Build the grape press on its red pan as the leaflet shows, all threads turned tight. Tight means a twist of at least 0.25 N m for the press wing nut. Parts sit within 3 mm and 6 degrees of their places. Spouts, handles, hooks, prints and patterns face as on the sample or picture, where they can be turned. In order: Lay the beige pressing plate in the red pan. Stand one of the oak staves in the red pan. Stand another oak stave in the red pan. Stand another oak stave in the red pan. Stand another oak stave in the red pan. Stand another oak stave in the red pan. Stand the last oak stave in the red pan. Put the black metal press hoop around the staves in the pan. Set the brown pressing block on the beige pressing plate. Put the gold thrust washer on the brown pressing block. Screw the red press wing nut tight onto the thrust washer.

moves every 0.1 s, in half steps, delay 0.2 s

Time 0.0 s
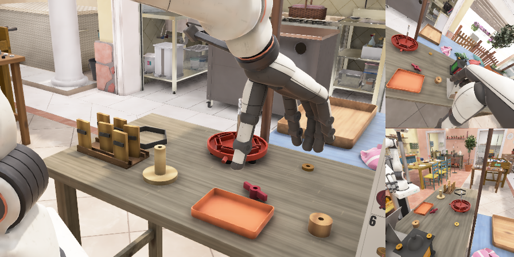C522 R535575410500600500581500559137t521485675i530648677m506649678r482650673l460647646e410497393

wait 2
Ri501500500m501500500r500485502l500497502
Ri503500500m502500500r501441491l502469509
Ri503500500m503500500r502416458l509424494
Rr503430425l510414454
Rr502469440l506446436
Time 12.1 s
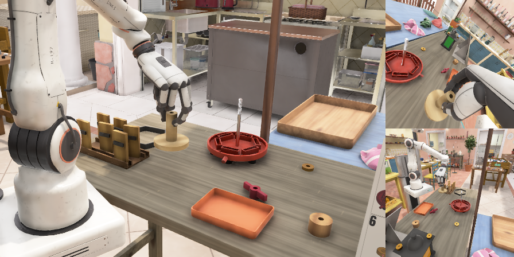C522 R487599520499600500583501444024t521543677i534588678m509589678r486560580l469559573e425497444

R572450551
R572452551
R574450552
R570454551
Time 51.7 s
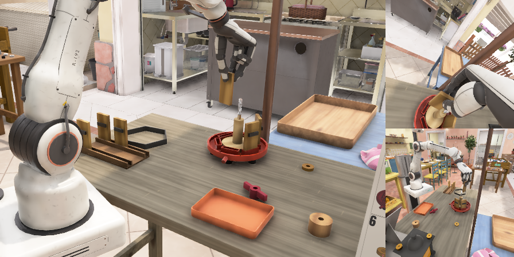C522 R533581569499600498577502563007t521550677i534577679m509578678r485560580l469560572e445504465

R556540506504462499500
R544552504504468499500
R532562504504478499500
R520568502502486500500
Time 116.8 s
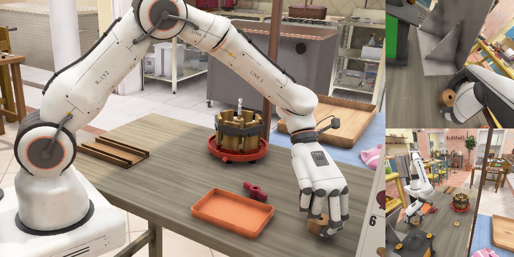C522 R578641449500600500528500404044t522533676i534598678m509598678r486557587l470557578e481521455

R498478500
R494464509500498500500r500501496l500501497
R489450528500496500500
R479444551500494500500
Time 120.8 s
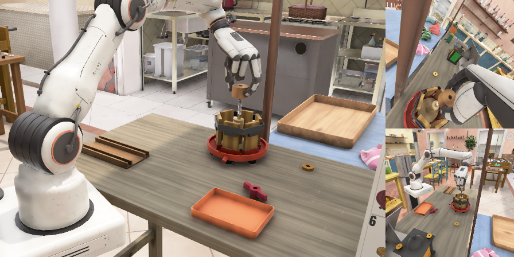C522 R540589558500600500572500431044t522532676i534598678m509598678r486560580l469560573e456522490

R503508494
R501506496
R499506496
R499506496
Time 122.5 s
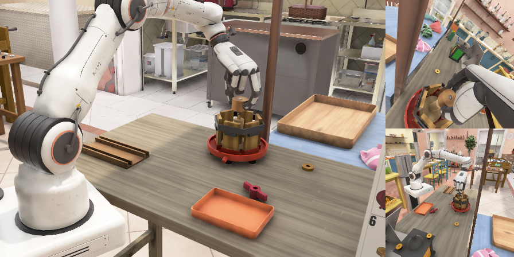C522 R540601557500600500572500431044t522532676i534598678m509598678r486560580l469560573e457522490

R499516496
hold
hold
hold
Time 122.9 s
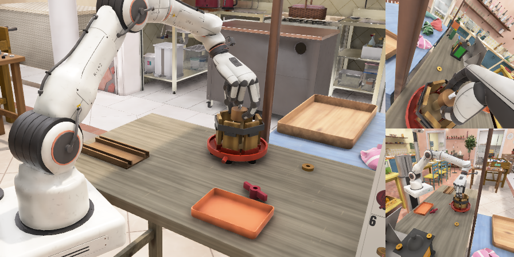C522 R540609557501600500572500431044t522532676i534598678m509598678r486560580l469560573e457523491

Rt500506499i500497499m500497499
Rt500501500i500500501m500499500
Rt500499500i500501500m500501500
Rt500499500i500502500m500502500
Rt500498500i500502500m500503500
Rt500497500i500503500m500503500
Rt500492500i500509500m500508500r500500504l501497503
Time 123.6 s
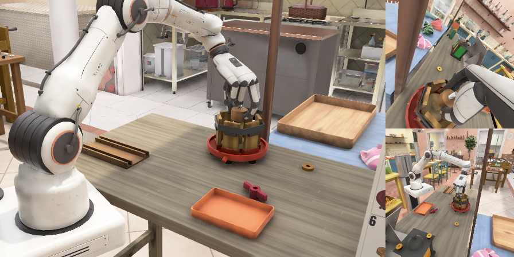C522 R540609557501600500572500431048t521530677i534600678m509600678r486560580l469560573e457523491

Rt500495500r500498505l500498504
Rr501496506l501497507
Rm500502500r500498507l501499504
Rr500499506
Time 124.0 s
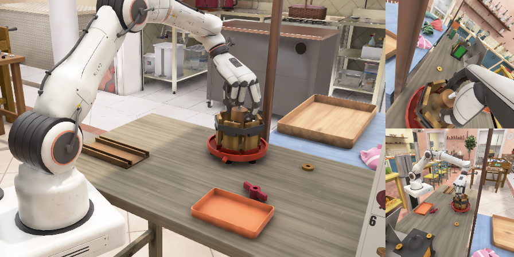C522 R540609557501600500572500431063t521524677i534608678m509608678r486559584l469558576e457523491

Rr500501505l500500502
Rr500500503l500500502
Rr500500503l500500502
Rl501500502
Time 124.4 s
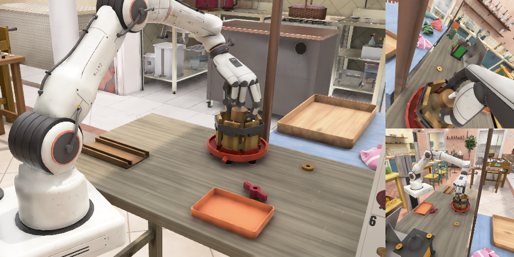C522 R540609557501600500572500431064t521524677i534609678m509609678r486557591l469556580e457523491

Rl501500502
Rl501500502
R500492498l500499502
R498482498
R499462496
R501438496l501500500
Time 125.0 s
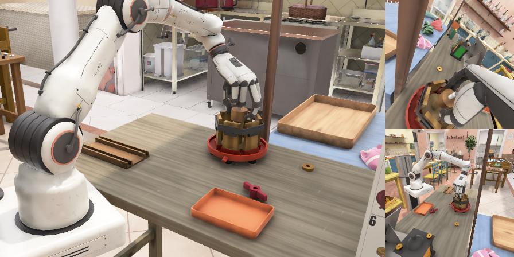C522 R540608557501600500572500431064t521524677i534609678m509609678r486557594l470556584e457523491

R503418494
R504404491
R513424470
R531466441
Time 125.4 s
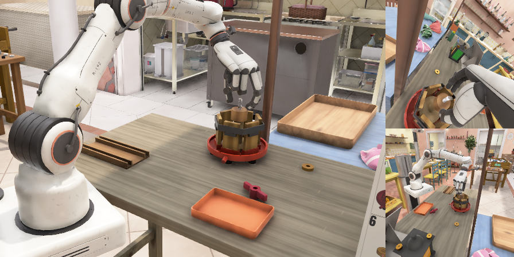C522 R540596557501600501572500431064t521524677i534609678m509609678r486557594l470556584e456521489

R550508424
R560538427
R567554441
R573560454
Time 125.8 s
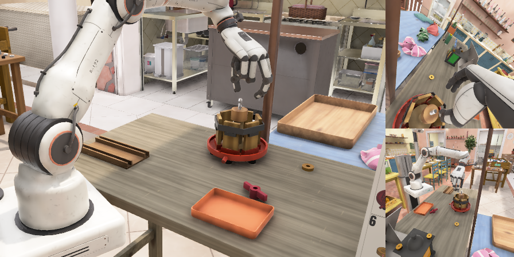C522 R546588547501600501572500431064t521524677i534609678m509609678r486557594l470556584e457517483

R579558465
R582560472
R583560476
R585560481
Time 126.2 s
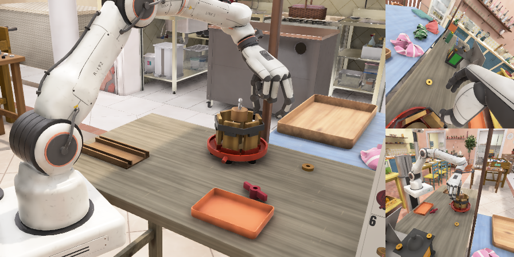C522 R562600537500600501572501431064t521524677i534609678m509609678r486557594l470556584e464520481

R582562484500500498500
R576568485
R565572487500500498500
R557576490
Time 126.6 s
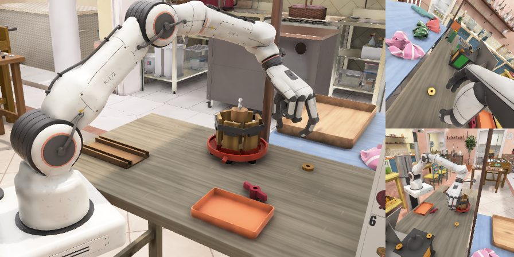C522 R580614532499600500572501431064t521524677i534609678m509609678r486557594l470556584e476532484

R540574493
R525570496
R513558498
R504540501
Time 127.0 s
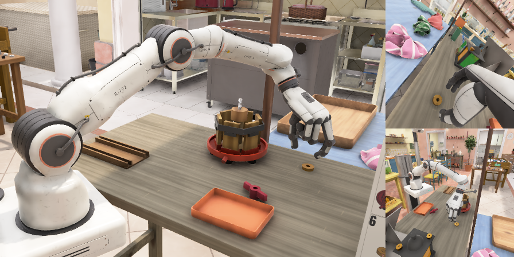C522 R592630530499600500572501431064t521524677i534609678m509609678r486557594l470556584e486545487

R498522500
hold
hold
hold
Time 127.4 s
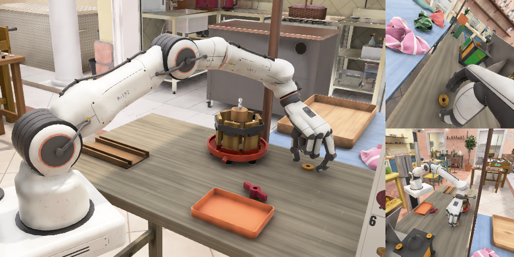C522 R594640530499600500572500431064t521524677i534609678m509609678r486557594l470556584e487550488

hold
Rt500499500i499502500m500499500
Rt500491502i497512502m499487495
Rt500477502i494521502m498464471
Rt500469500i493531499m499456443
Rt501475498i492527496m500472444
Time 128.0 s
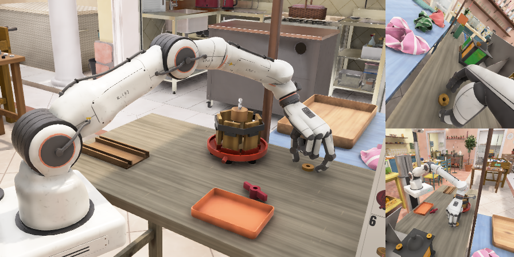C522 R594640530500600500572500431066t521522677i533613679m509605677r486557594l470556584e487549488

Rt500482496i493516496m502489465
Ri496506498m501499484
Rm501499492
Rm500501495
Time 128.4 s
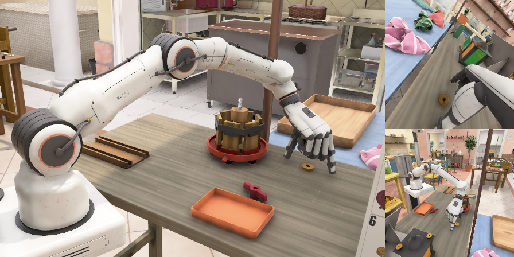C522 R594640530500600500572500431095t522489677i523647677m508562614r486557594l470556584e487549488

Rm500500498
Rm500500499
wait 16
R500500498t500511502i499495502
R500502498t500516502i499490502
Rt500516501i500489501
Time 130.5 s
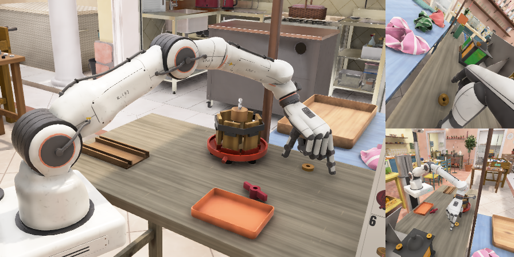C522 R594640530500600500572500431099t521484675i522647677m509562606r486557594l470556584e487549488

R498500500t500511500i500489500
R498502500t500511500i500490500
Rt500513500i500489500
R500502500t500513500i500489500
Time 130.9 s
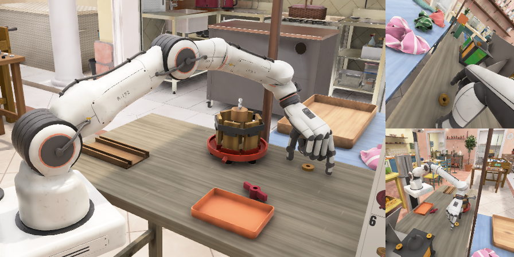C522 R594640530500600500572500431074t521502677i521634678m509562606r486557594l470556584e488550488

Rt500510500i500490500
R498502500t500508496i500489499
Rt500509490i500489492
R498502500t501510484i501488485
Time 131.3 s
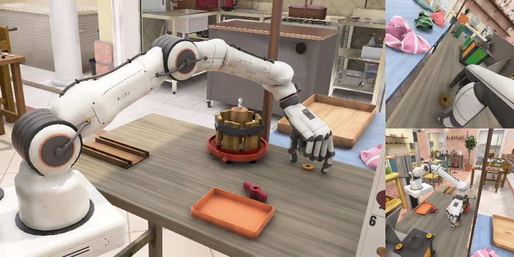C522 R594641530500600500572500431053t521517677i521620678m509562606r486557594l470556584e488551488

Ri502490480
R500502498t501503491i501497491
R500502498t501503493i500500498
R498514498t500501497i500499498
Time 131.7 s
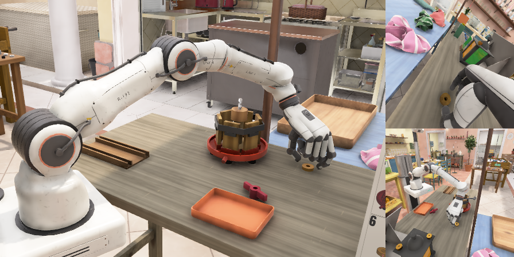C522 R594642530500600500572500431032t522530662i522603663m509562606r486557594l470556584e488551488

R498524500t501500499
R498530500t502500499
R498524500t500501499i500500499
R498512498t499501498
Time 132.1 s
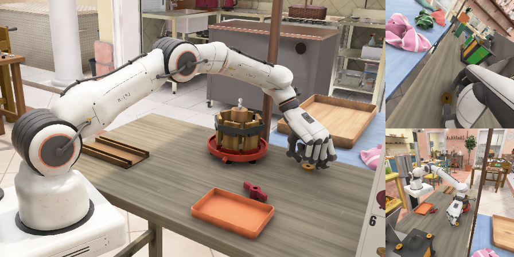C522 R594645530500600500572500431029t523531657i523601657m509562606r486557594l470556584e488552488

R498504498t499500500
Rt500500499
Rt500502500i500498501
Rt501508500i500496501
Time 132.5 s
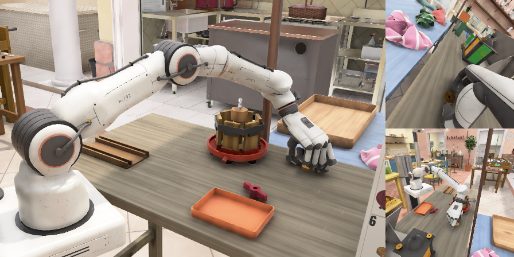C522 R594648530500600500572500431028t523532655i523601656m509562606r486557594l470556584e489554489

Rt501507500
Rt501505500i501495501
Rt500498500i501495501
hold
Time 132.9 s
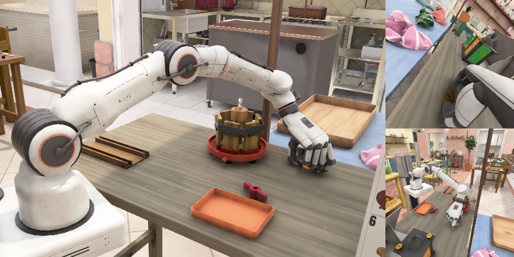C522 R595648530500600500572500431020t524538655i524597656m509562606r486557594l470556584e489554489

Rt500499499i500499499
Rt500504498i500497498m500500497r500501497l500500498
Rt501508497i501494497m500499495r500500496l501500496
Rt501508498r500500496
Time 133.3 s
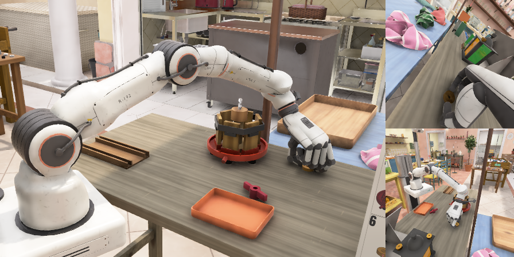C522 R595648530500600500572500431020t524537654i525594656m509562605r486557594l470556584e489554489

Rt501508499i501493499m500500495r500500496l501501496
Rm500500495r500500496l501501496
Ri501493498r500500496
Rt501508498i501492498m500500496r499501496l500501497
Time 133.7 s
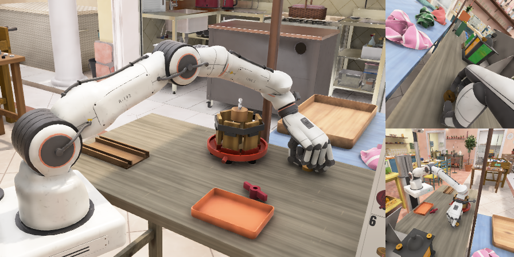C522 R594648530500600500572500431016t524540654i525593655m509561599r486557588l470556579e489554489

Rm500500496r499501496l500501497
R498498498
R498490498m500501496r500501497l500501497
R498476498
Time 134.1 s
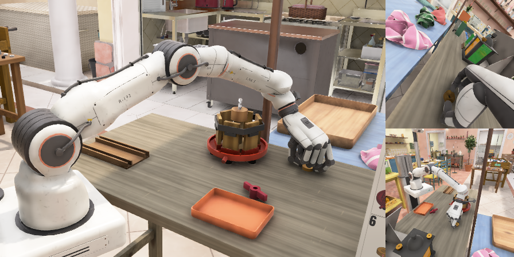C522 R594648530500600500572500431016t524540654i525592655m509561594r486558583l470558575e489554489

R498450500
R496428499t501510496i502492497m500502498r499502498l500501499
R490408500
R484398501
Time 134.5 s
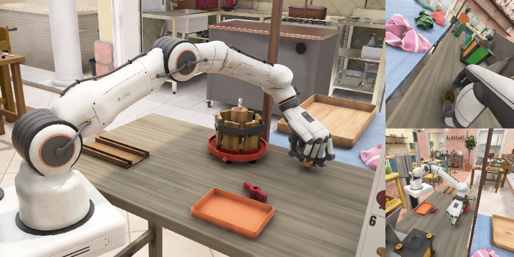C522 R594641530500600500572500431016t524540655i525591656m509562590r486558581l469559573e488551488

R473396503
R461404503
R446410505
R433418508
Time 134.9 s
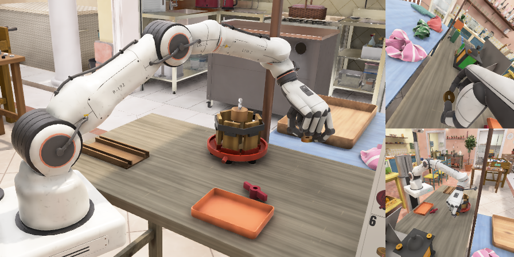C522 R590620531500600501572500431016t524540655i525591656m509564589r485560580l469559572e483542486

R419434512
R408450512
R401458517
R400462523
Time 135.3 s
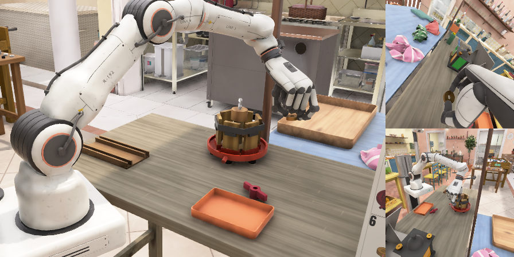C522 R575605534501600501572500431016t524540655i525591656m509564589r485560580l469559572e473528483

R405464530
R410466539
R421468555
R431472567
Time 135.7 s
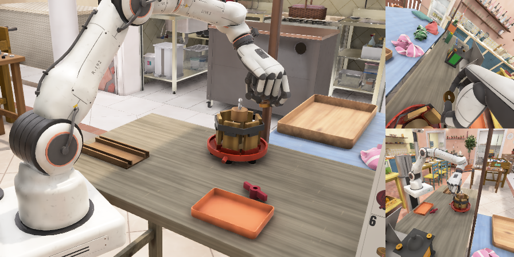C522 R555597540501600501572500431016t524540655i525591656m509564589r485560580l469559572e461518481

R447486568
R462504556
R478516535
R492520513
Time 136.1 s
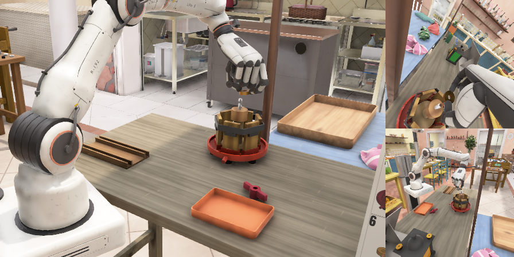C522 R541592554501600500572499431016t524540655i525591656m509564589r485560580l469559572e456519486

R500512500
hold
hold
R499498496
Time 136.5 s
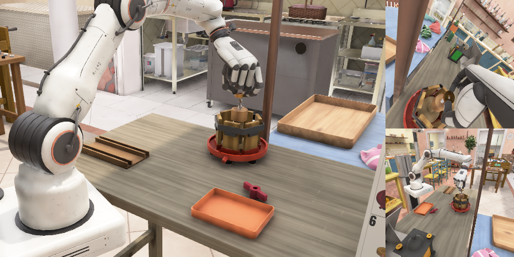C522 R540596557500600500572500431016t524540655i525591656m509564589r485560580l469559572e456522490

hold
hold
R501498496503500505500
R501500496505500507500
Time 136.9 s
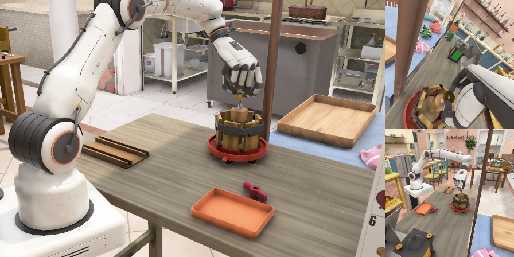C522 R539596557500600500572500431016t524540655i525591656m509564589r485560580l469559572e456521490

R503502494508500510500t503510496i500492497r500502499
R501504494512500514500
R501504494510500512500
R501502496509500508500
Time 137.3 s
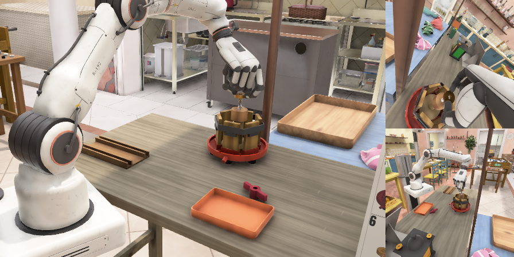C522 R539597557494600505572508431017t524540655i525591656m509564589r486561579l469559572e457521489

R501504496505500505500
R501506496
R498508498
R498506498
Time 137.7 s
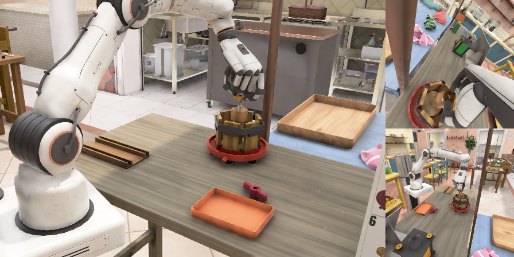C522 R539598557488599510571515431017t525540655i524591656m509564589r486561579l469559572e459520487

hold
hold
hold
R498508498
R498520498
